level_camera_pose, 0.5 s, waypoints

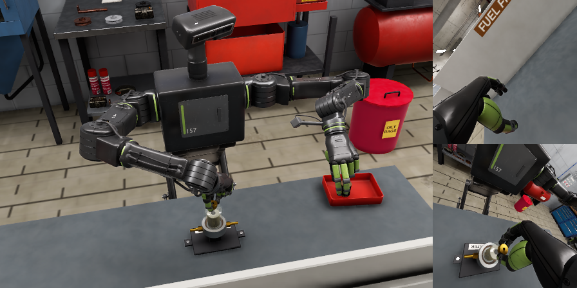R -41 815 812, -1 100 0, 32 0 95, 17, tips 15 30 124, 24 61 126, 6 62 126, -9 40 60, -21 40 54. L 311 778 838, 14 94 -30, 2 30 95, 68, tips 15 -5 125, 23 -88 126, 6 -89 126, -10 -40 66, -21 -39 60. Base. Camera 967, -2 60 80, 100 4 0
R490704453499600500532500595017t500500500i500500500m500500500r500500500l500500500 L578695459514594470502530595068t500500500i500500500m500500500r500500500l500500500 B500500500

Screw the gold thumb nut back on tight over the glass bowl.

R490704452499600499599501514002t502517494i498490497m501488496r499501497l500502497 Lm500499500l499500500
